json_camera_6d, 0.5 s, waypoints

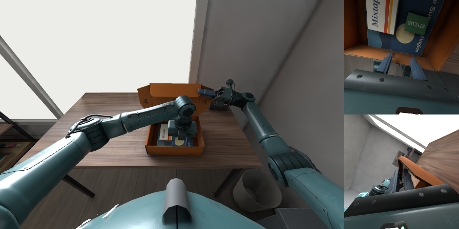R 130 -104 564, -98 -20 5, 2 11 99, 12. L 37 129 553, -3 75 66, 100 4 -1, 49. Base. Camera 547, 0 -74 -67
{"right": {"position": [0.130, -0.104, 0.564], "rotation": [0.205, -0.974, 0.100, 0.024, 0.108, 0.994], "gripper": 0.012}, "left": {"position": [0.037, 0.129, 0.553], "rotation": [0.034, -0.660, 0.750, 0.999, 0.043, -0.008], "gripper": 0.049}, "base": [0.000, 0.000, 0.000]}

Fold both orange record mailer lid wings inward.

{"right": {"position": [0.170, -0.100, 0.550], "rotation": [0.215, -0.889, 0.404, 0.020, 0.418, 0.908], "gripper": 0.012}, "left": {"position": [-0.044, 0.045, 0.532], "rotation": [0.097, -0.800, 0.592, 0.995, 0.059, -0.083], "gripper": 0.000}, "base": [0.000, 0.000, 0.000]}
